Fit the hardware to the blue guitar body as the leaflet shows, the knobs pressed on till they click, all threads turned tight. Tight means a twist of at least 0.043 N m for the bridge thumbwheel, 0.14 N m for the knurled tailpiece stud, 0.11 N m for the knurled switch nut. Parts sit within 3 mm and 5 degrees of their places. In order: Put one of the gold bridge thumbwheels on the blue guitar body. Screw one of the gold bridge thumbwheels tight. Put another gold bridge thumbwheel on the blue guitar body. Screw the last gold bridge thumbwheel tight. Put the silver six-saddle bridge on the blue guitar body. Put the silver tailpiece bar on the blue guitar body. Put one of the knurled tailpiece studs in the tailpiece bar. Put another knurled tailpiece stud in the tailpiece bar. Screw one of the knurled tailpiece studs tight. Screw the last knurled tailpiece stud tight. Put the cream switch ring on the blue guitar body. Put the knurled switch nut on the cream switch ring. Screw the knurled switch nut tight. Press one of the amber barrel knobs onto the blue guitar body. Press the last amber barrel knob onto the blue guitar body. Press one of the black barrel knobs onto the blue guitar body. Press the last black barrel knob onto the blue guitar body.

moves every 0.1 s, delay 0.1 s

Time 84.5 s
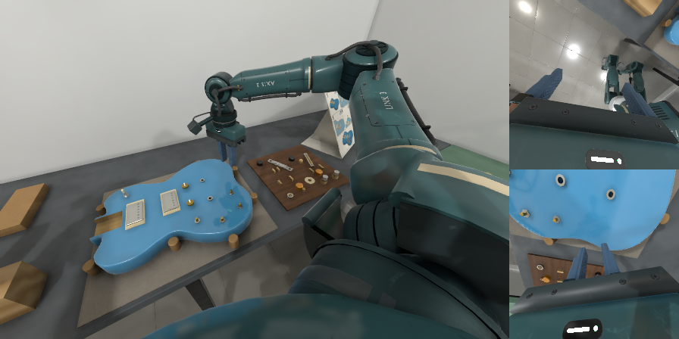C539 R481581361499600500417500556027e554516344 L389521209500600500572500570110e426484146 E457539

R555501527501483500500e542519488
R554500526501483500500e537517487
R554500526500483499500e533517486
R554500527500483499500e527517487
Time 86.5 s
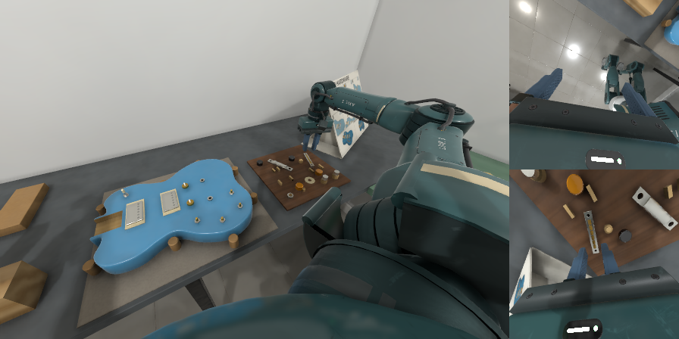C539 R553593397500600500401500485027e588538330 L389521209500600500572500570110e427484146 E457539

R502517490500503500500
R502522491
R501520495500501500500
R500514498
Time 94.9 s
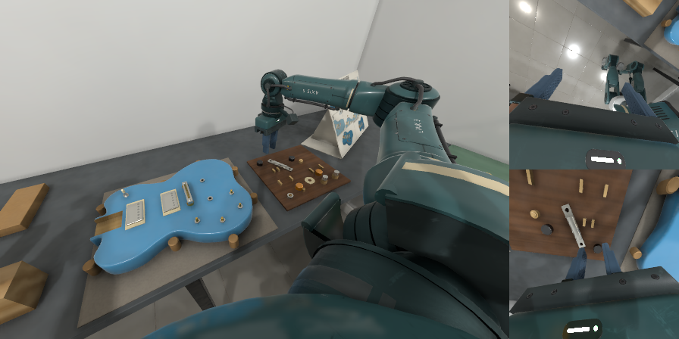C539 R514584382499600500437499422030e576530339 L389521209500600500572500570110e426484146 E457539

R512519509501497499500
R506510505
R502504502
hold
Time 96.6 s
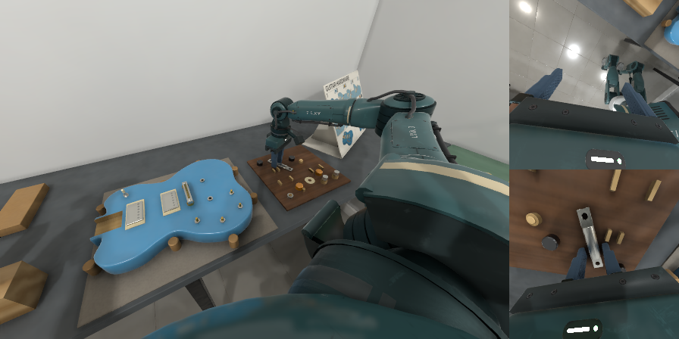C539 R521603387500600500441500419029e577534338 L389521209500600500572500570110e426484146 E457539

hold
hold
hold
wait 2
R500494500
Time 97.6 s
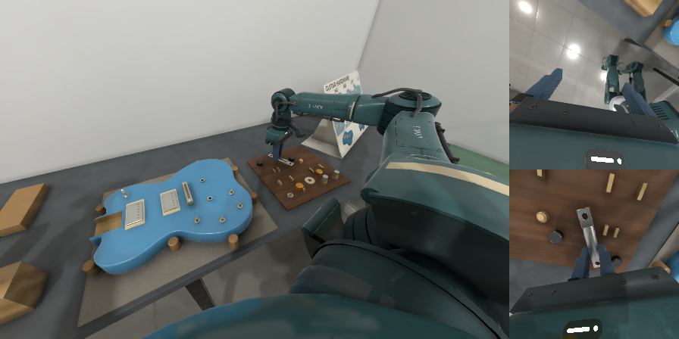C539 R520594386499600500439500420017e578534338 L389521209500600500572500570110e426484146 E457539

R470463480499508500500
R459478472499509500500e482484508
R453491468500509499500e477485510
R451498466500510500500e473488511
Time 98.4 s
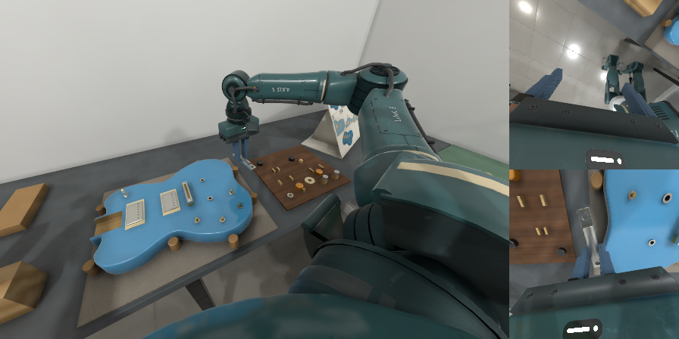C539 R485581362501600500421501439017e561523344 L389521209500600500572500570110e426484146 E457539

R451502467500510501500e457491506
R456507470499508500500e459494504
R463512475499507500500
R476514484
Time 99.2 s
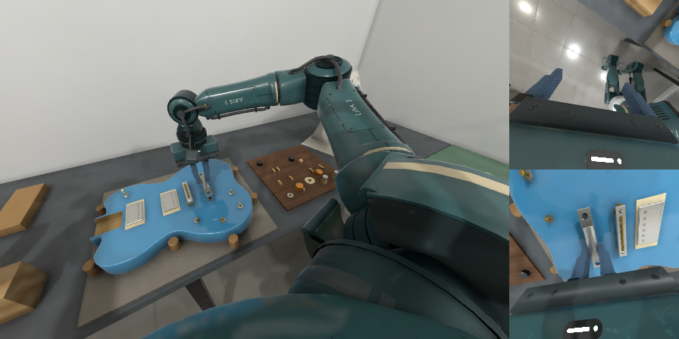C539 R461587345500600500412500452017e535520347 L389521209500600500572500570110e426484146 E457539

hold
R501502501
R500505501
R500508500
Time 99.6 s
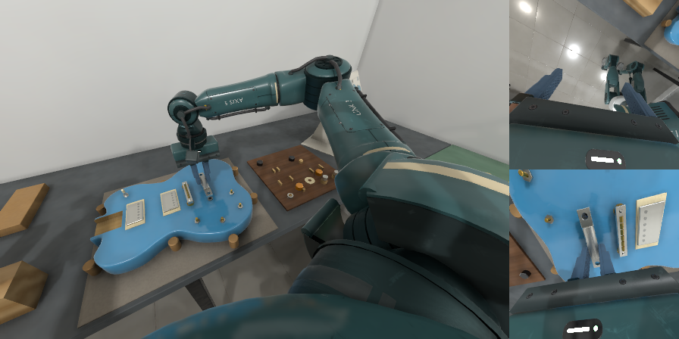C539 R461588345500600500412500453017e535520347 L389521209500600500572500570110e426484146 E457539

R500510500
R500509500
R500506500
hold
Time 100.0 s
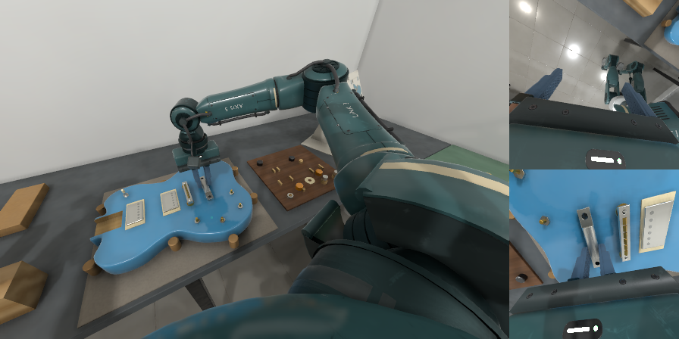C539 R461592345500600500412500453017e535522347 L389521209500600500572500570110e426484146 E457539

hold
R500501500500499500510
R500501500500499500509
R500501500500500500500
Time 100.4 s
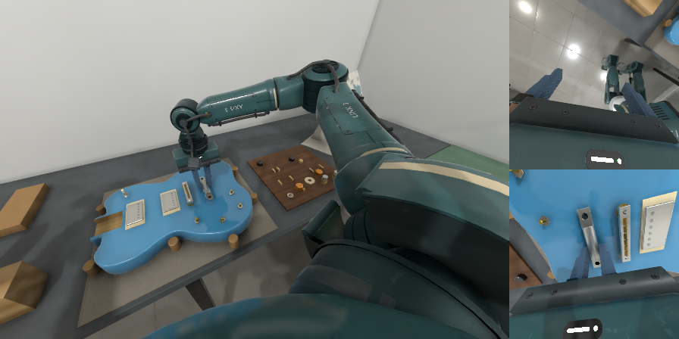C539 R461592345500600500412500452024e535522347 L389521209500600500572500570110e426484146 E457539

hold
R500497500
R500491500
R505481501500497500503
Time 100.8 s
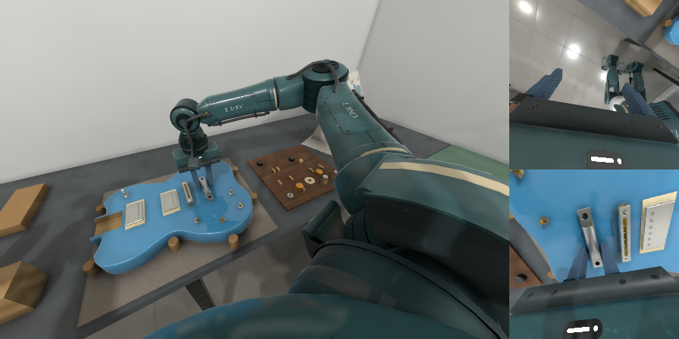C539 R461591345500600500412500452026e535522347 L389521209500600500572500570110e426484146 E457539

R513472502500492500500
R528474504500486500500
R544486507500478500500
R555496509500472500500e555508493
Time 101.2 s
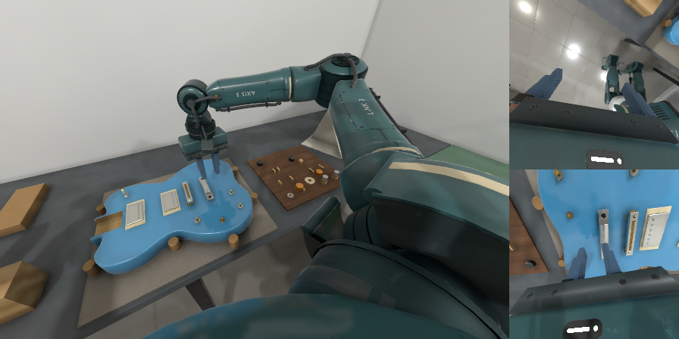C539 R469582346500600500421500439029e542520347 L389521209500600500572500570110e427484146 E457539

R558500510500469500500e557512489
R557500509500468500500e554518486
R558501509500466499500e552520482
R558501509500465499500
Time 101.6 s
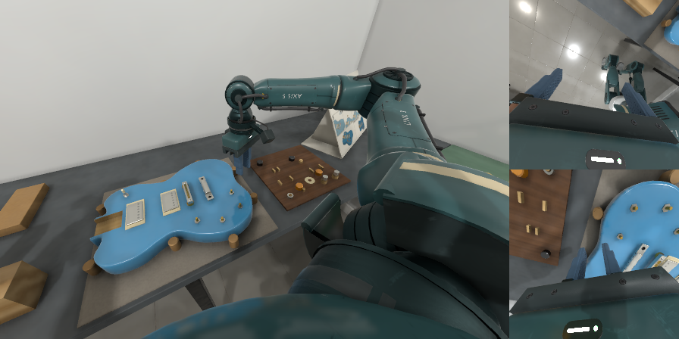C539 R494581351499600500456500410029e566525342 L389521209500600500572500570110e426484146 E457539

R558500509501464499500
R558500510501464500500
R558500510500463500500
R558500510500464499500
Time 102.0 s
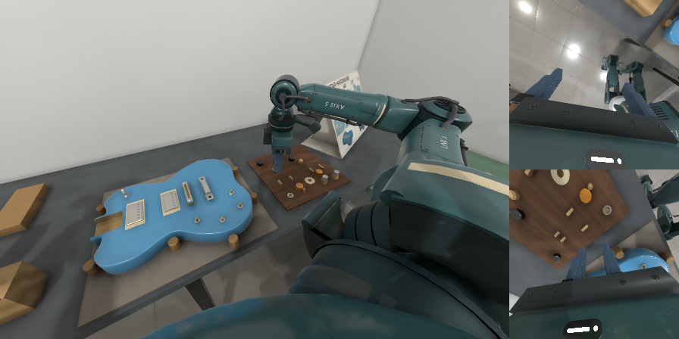C539 R518581355499600500507500400029e587536331 L389521209500600500572500570110e426484146 E457539

R558500509500465499500
R557502509501466499500e524526467
R557506510501468499500e520520468
R551513509500471499500e518507470
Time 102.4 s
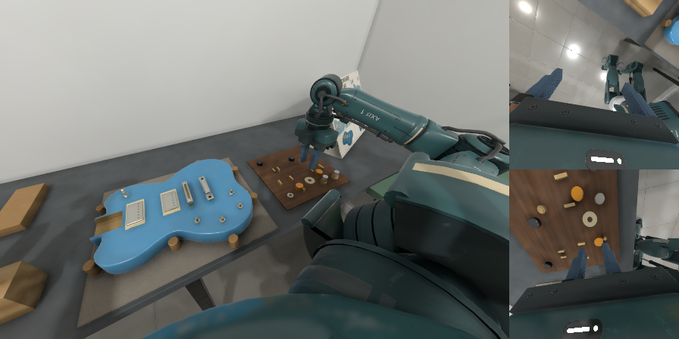C539 R543582359499600500556501417029e600547317 L389521209500600500572500570110e426484146 E457539

R540523507500476499500e516495473
R528526505500482499500e511494481
R517520504501488499500
R508511502501494500500
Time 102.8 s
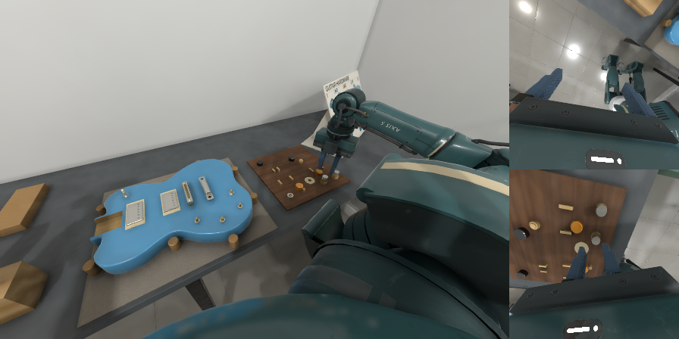C539 R559591361500600499579500439029e607548306 L389521209500600500572500570110e426484146 E457539

R503504501500498500500
hold
hold
R499500500
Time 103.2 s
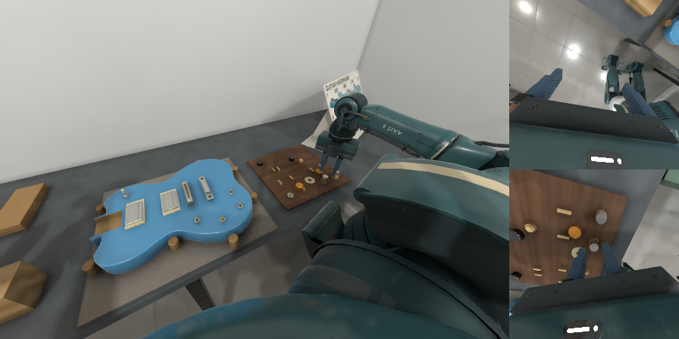C539 R560592362500600500581500441029e608548304 L389521209500600500572500570110e427484146 E457539

hold
R499501500
R499506499
R498511498
R499512499
R500511500
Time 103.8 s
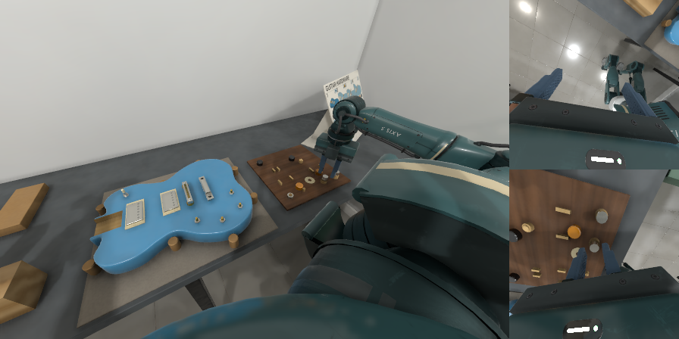C539 R559595361500600500581500441029e608548304 L389521209500600500572500570110e427484146 E457539

R500507500
R500503500
hold
R500500500500500500471
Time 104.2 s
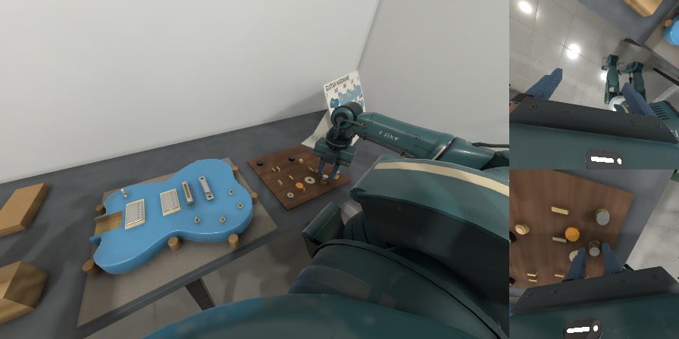C539 R559598361500600500581500441029e608547304 L389521209500600500572500570110e427484146 E457539

hold
hold
hold
hold
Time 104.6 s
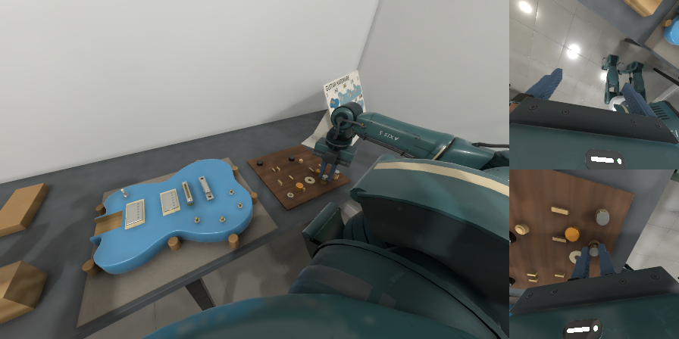C539 R559598361500600500581500441017e608547304 L389521209500600500572500570110e427484146 E457539

hold
R500493500
R500485500500499500500
R499472500500495500500e498501504
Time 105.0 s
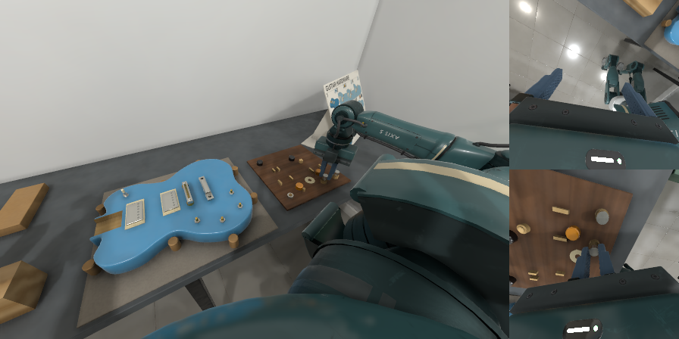C539 R559596361500600500581500441017e608547304 L389521209500600500572500570110e426484146 E457539

R495462498500489500500e497497507
R481459494500481500500e495490513
R467464489500474499500e490488522
R454478486500470499500e486490527
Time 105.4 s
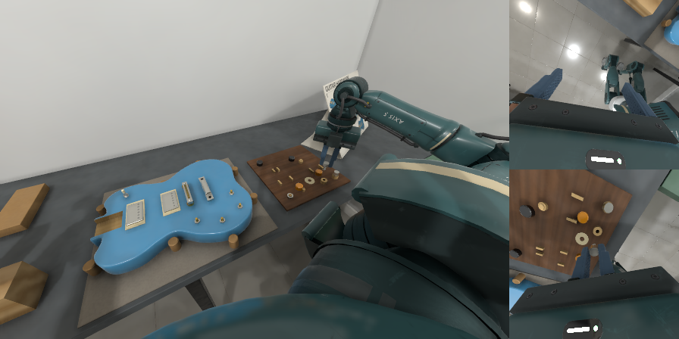C539 R554581360500600500592500460017e606546307 L389522209500600500572500570110e426484146 E457539

R447491484499468500500e481493530
R444498483499467501500
R444500483500466501500
R444501483500464500500
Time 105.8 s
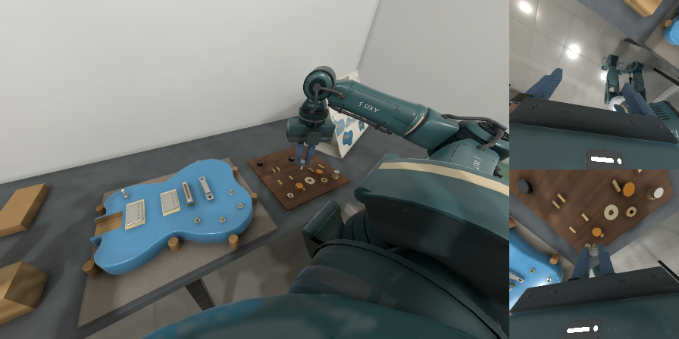C539 R531577352500600500600500507017e599542320 L389521209500600500572500570110e426484146 E457539

R444500483500464500500
R444500483500464501500
R444500483500464501500
R444500483500465501500
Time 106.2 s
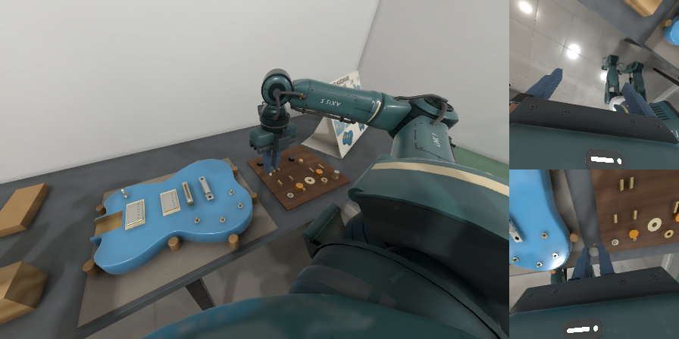C539 R508577345501600500582499557017e583536334 L389521209500600500572500570110e426484146 E457539

R444500483500466501500
R444500483500468500500e446488521
R445502483500470500500e443488516
R451506485500474501500
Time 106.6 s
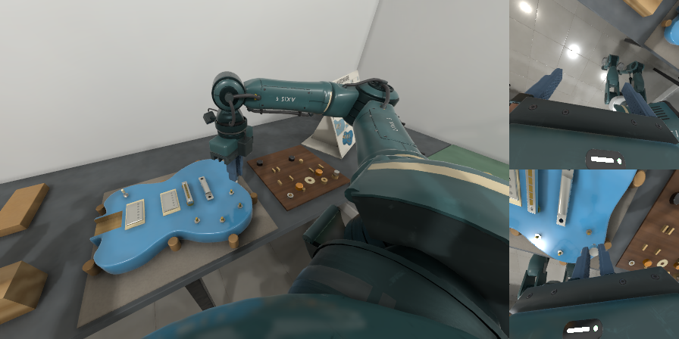C539 R483577337501600500544500590017e561531345 L389521209500600500572500570110e426484146 E457539

R459511488500479501500
R473513492500486501500
R486512496500491500500
R495507499
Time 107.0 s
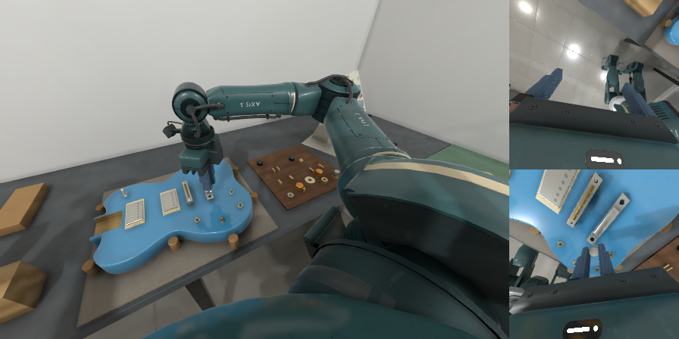C539 R468581332500600500518500598017e543529348 L389521209500600500572500570110e427484146 E457539

hold
R500500500
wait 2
R500502500
R500504500
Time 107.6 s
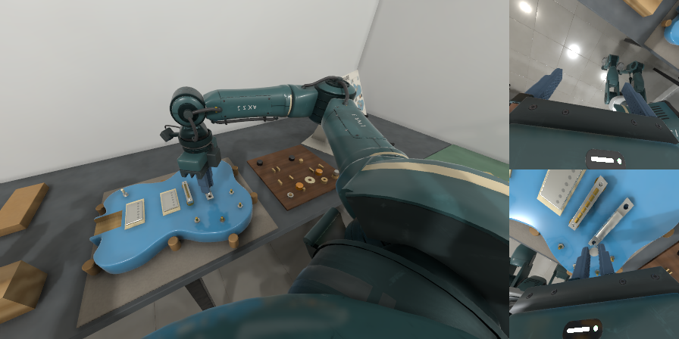C539 R467583332500600500516500599017e541530349 L389521209500600500572500570110e427484146 E457539

R500507500
R500508500
R500507500
R499505500
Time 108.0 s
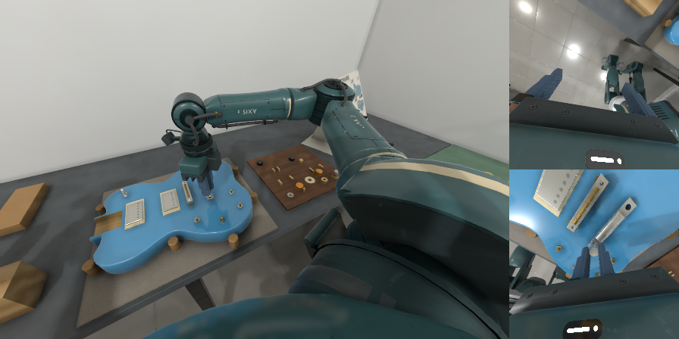C539 R467586332500600500516500599017e541531349 L389521209500600500572500570110e427484146 E457539

hold
R500501500
hold
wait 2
R500502500
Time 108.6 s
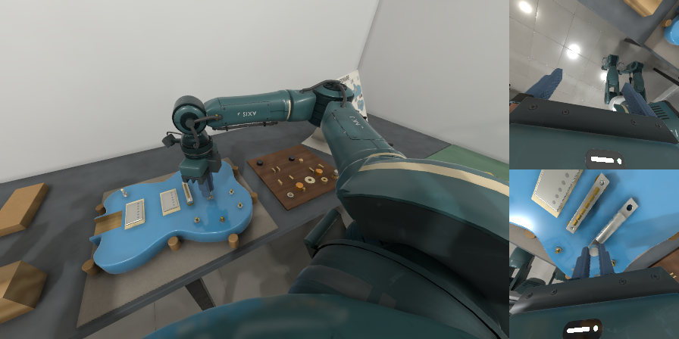C539 R467587332500600500516500599017e541532349 L389521209500600500572500570110e427484146 E457539

R500504500
R500505500
R500505500
hold
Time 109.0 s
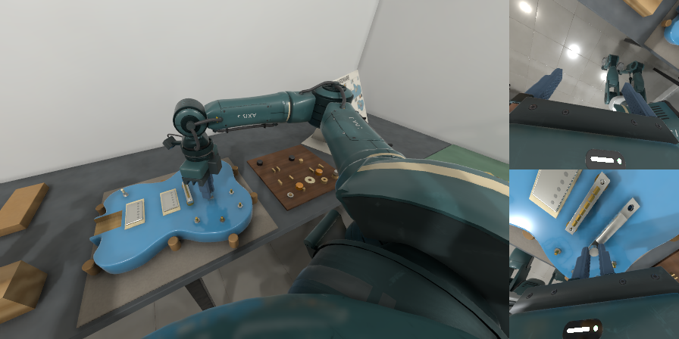C539 R467588332500600500516500599017e541533349 L389521209500600500572500570110e427484146 E457539

R500502500
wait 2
R500502500500523500500
R500502500500547500500
R500502500500557500500e501497500
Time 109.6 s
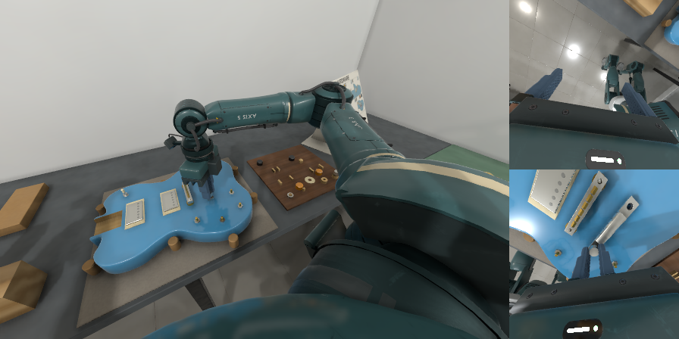C539 R467588332500600500528500596017e541533349 L389521209500600500572500570110e426484146 E457539

R500502500500558500500
R500502500500559500500
R500502500499559500500
R500502500499558500500e501498500
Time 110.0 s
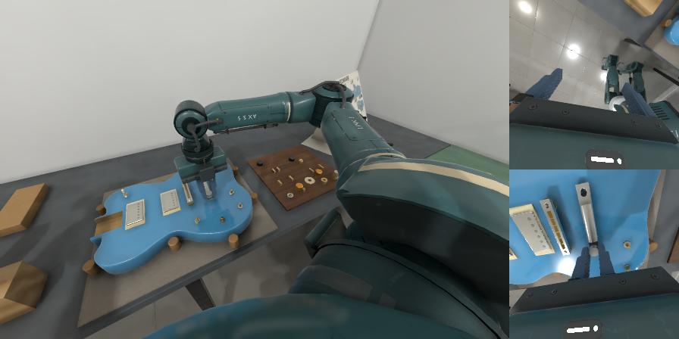C539 R467589332500600500590500543017e541532349 L389521209500600500572500570110e426484146 E457539

R500501500500558500500
R500501500500559500500
R500501500499558500500e499497499
R500501500499558500500
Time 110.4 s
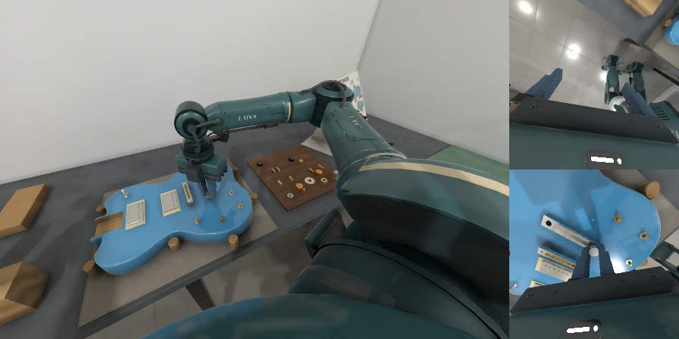C539 R467589332500600500592500460017e541532349 L389522209500600500572500570110e426484146 E457539

R500501500500558500500
R500501500500558500500
R499501500500558500500
R499501500499558500500e500497500
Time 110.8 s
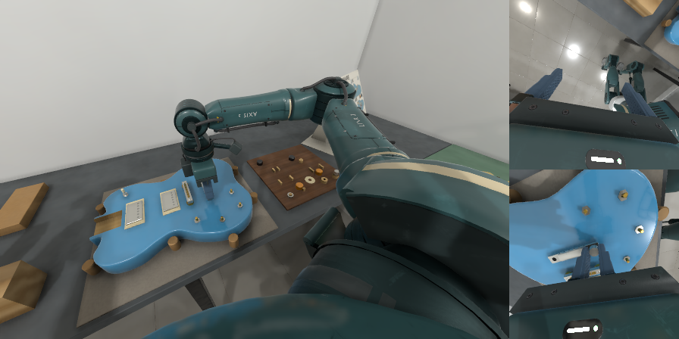C539 R467588332500600500530500405017e541530349 L389521209500600500572500570110e427483146 E457539

R499501500499558500500
R499501500500558500500
R499501500500558500500e501497500
R499501500500557500500
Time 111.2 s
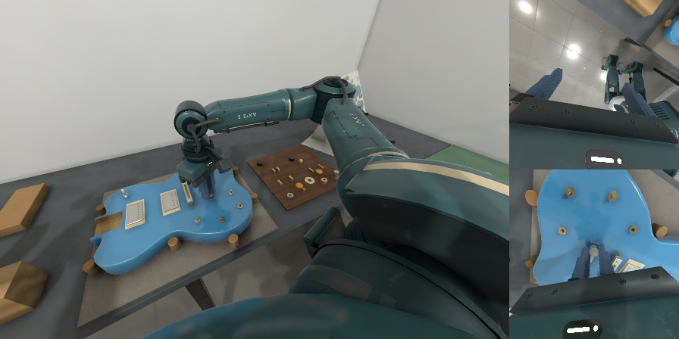C539 R467589332500600500448500415017e541530349 L389521209500600500572500570110e426484146 E457539

R500501500500557500500
R500501500499557500500
R500501500499558500500e499495499
R500501500500558500500
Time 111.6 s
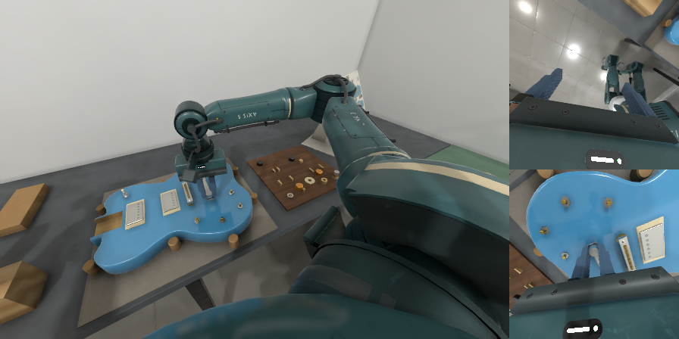C539 R467589332500600500402500482017e541529349 L389521209500600500572500570110e426484146 E457539

R500501500500558500500
R500501500499558500500
R500501500499554500500
R500500500500534500500
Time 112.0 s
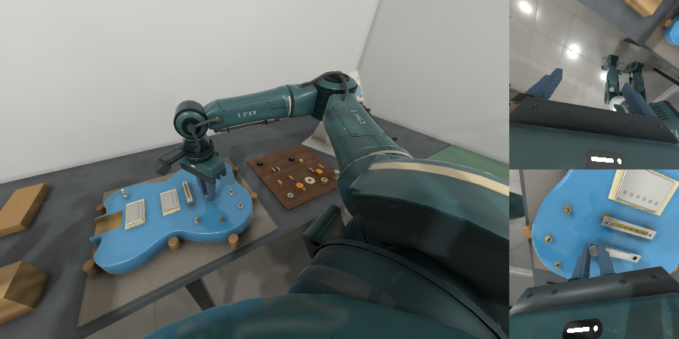C539 R467589332500600500422500563017e541528348 L389521209500600500572500570110e426484146 E457539

R500500500500513500500
hold
hold
R500500500500500500510
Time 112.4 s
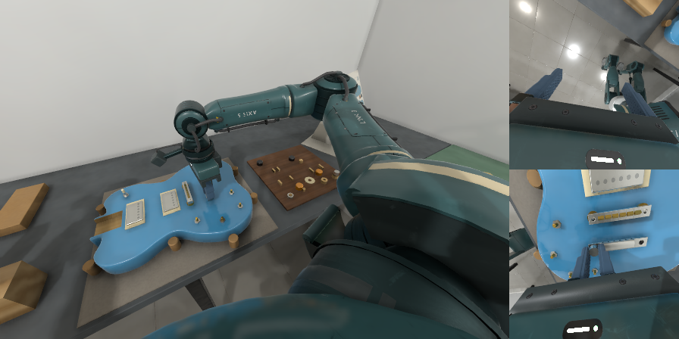C539 R467589332500600500445500583017e541528348 L389521209500600500572500570110e426484146 E457539

R500500500500500500509
hold
hold
R500499500
R500493500
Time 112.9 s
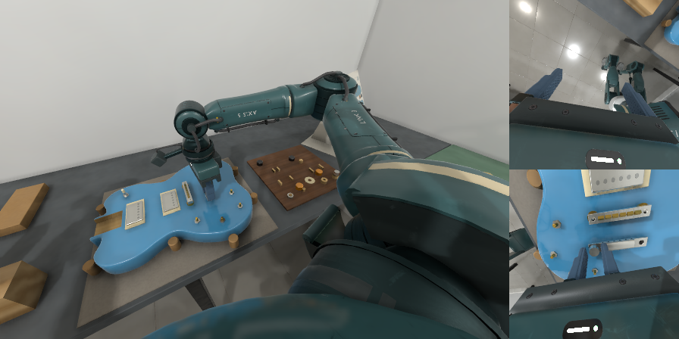C539 R467589332500600500445500583026e541528348 L389521209500600500572500570110e426484146 E457539

R503486501500498500503
R516482505500492500500
R532482511500484500500
R546488516500475500500e549503492
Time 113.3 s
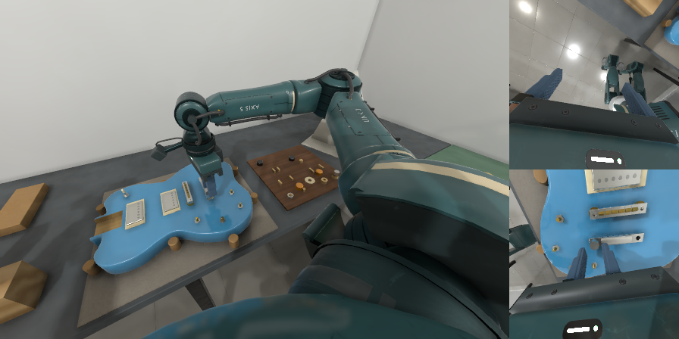C539 R470584333500600500441500581029e544526348 L389521209500600500572500570110e427484146 E457539

R554496518500467500500e557508487
R558500519500462500500e558514482
R559500520501459500500e558516476
R559501520501456499500
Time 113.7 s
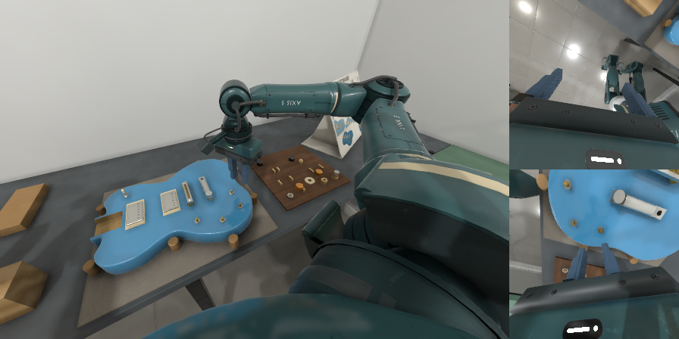C539 R492581341499600500412499547029e568530343 L389522209500600500572500570110e426484146 E457539

R558501519501455499500
R558500520501454499500
R559500520500453499500
R558500520500453499500
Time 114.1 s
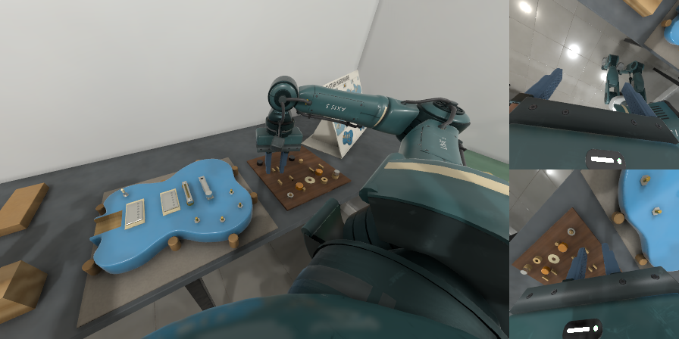C539 R517581349499600500401499483029e589538330 L389521209500600500572500570110e427484146 E457539

R556500519501454500500
R557500519501455500500
R558500519501456499500
R558503520501457499500
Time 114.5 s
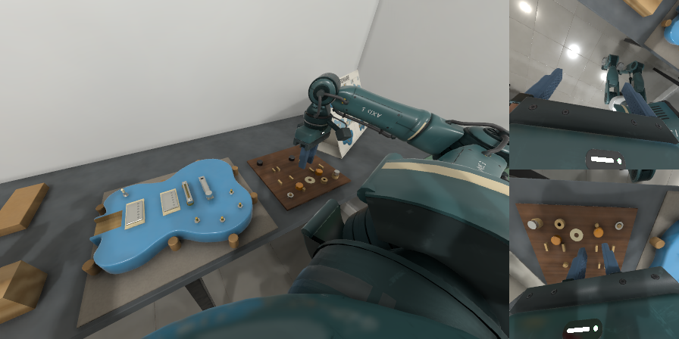C539 R541581358499600500433499425029e602544315 L389521209500600500572500570110e427484146 E457539

R556506519500459499500e513498477
R548516517500464499500e510496481
R537527513501470499500e508497484
R524527509501478500500e504500491
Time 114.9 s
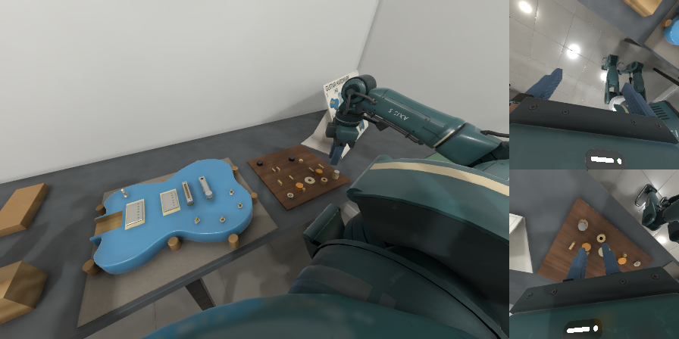C539 R565584366500600499486499401029e607545305 L389521209500600500572500570110e426484146 E457539

R514518505500487500500
R506508503501494500500
hold
hold
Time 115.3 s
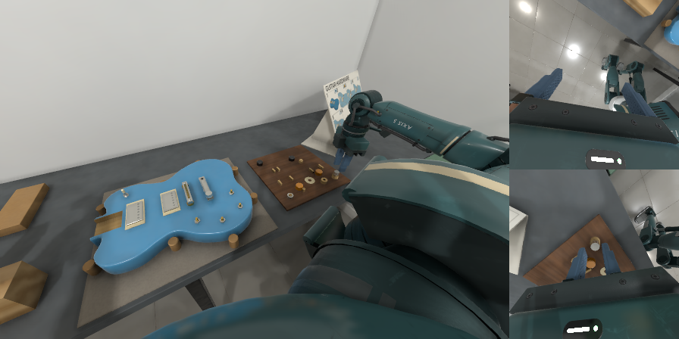C539 R572593368500600500508500400029e609545302 L389521209500600500572500570110e426484146 E457539

R499500500
R499501500
R498506499
R497511498
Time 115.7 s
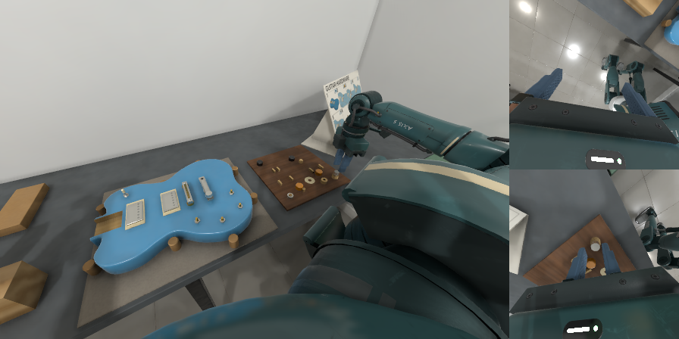C539 R572593368500600500508501400029e609545302 L389521209500600500572500570110e426484146 E457539

R498513499
R500512500
R500507500
hold
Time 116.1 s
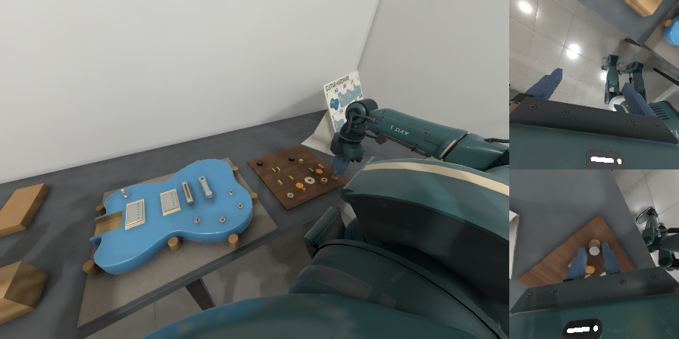C539 R572598368500600500508500400029e609545302 L389521209500600500572500570110e426484146 E457539

hold
R500500500500500500471
hold
hold
hold
